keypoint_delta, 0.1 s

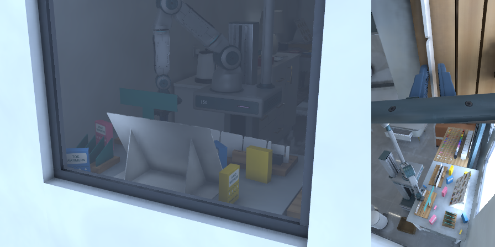R -107 665 2138, 0 100 0, -49 0 -87, 15. Base. Camera 1507, 0 29 96, 100 1 0

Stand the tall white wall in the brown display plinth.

R501463499500500500500500500 B500500500
